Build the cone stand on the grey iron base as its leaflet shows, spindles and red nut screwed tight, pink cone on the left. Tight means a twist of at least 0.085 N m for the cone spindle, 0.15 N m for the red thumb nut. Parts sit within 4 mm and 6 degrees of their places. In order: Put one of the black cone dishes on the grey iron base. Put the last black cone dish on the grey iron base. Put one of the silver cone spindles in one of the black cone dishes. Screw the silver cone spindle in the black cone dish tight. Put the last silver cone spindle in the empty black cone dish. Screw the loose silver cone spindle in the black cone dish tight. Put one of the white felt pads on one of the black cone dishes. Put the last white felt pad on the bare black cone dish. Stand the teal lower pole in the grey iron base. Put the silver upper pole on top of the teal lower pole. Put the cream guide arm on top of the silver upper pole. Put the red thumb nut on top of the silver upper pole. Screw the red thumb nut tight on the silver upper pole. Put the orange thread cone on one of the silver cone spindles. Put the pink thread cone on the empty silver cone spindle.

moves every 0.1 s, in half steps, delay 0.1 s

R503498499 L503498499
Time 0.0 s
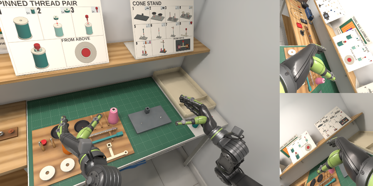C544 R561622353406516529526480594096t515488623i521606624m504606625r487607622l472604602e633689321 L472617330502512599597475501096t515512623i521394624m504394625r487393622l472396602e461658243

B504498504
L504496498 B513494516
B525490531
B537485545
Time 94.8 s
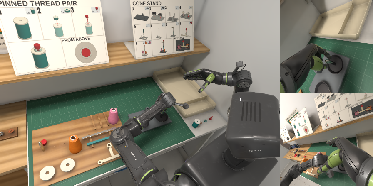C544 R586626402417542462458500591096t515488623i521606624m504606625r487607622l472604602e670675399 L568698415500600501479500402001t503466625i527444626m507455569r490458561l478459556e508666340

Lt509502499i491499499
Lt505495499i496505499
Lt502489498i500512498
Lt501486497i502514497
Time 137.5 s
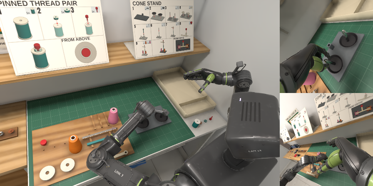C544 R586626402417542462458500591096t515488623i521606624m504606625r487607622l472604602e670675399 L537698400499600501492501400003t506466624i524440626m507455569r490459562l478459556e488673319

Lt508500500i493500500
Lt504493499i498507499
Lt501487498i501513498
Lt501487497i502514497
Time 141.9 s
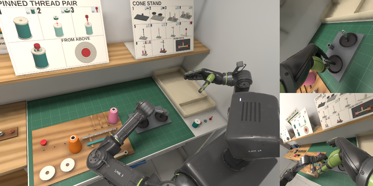C544 R586626402417542462458500591096t515488623i521606624m504606625r487607622l472604602e670675399 L537698400499600501492501400001t516465624i516441626m507455569r490459562l478459556e488673319

hold
hold
Lt499489497i503513496
Lt498488497
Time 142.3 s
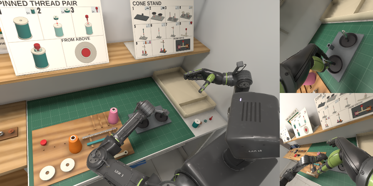C544 R587626402417542462458500591096t515488623i521606624m504606625r487607622l472604602e670675399 L537698400499600501492501400001t515465624i516442626m507455569r490459562l478459556e488673319

hold
Li502513495
hold
Lt499500500i502501500
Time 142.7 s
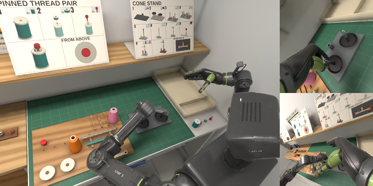C544 R587626402417542462458500591096t515488623i521606624m504606625r487607622l472604602e670675399 L537698400499600501492501400001t512464624i518442626m507455569r490459562l478459556e488673319

Lt498502500i502498500
Lt498504500i502496500
Li501496499
Lt502503500i498497500
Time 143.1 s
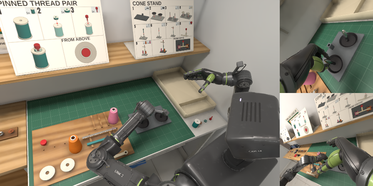C544 R586626402417542462458500591096t515488623i521606624m504606625r487607622l472604602e670675399 L536698400499600501492501400005t510467625i521440626m507455569r490459562l478459556e488673319

Lt504502500i495498500
Lt506501500i495499500
Lt504499499i497502499
Lt502494499i499507499
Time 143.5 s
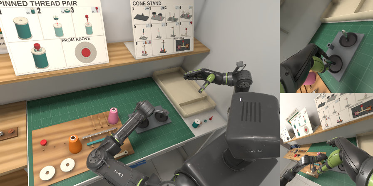C544 R586626402417542462458500591096t515488623i521606624m504606625r487607622l472604602e670675399 L537698400499600501492501400008t515469625i516437626m507455569r490459562l478459556e488673319

Lt501488498i501512498
Lt501486497i502514497
Lt498489497i502513496
hold
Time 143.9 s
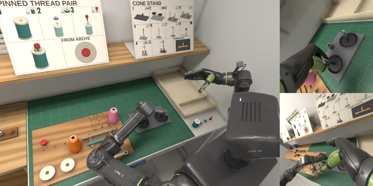C544 R586626402417542462458500591096t515488623i521606624m504606625r487607622l472604602e670675399 L537698400499600501492501400001t516465624i516441626m507455569r490459562l478459556e488673319

hold
hold
hold
Lt499489496i503513496
